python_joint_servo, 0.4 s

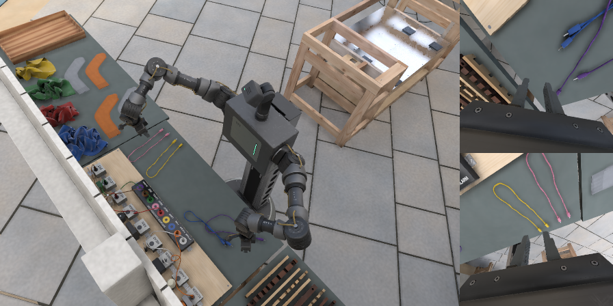R joints 124 42 -140 91 -79 40 -45, 464 -428 244, -34 6 -94, -17 -98 0, 28. L joints 110 48 -127 126 -74 -3 -60, 407 379 133, -3 16 -99, -68 -73 -10, 30. Torso joints 775. Base. Camera 923 640 1745, -41 -38 -83, -77 63 9
right.servo_j([2.170, 0.727, -2.447, 1.586, -1.382, 0.694, -0.777])
right.gripper.move(0.028)
left.servo_j([1.918, 0.843, -2.217, 2.195, -1.294, -0.045, -1.040])
left.gripper.move(0.030)
torso.move(0.775)
base.move(0.000, 0.000, 0.000)

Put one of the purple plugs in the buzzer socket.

right.servo_j([2.168, 0.727, -2.448, 1.585, -1.381, 0.694, -0.777])
left.servo_j([1.757, 0.647, -2.343, 2.392, -1.320, -0.082, -0.826])
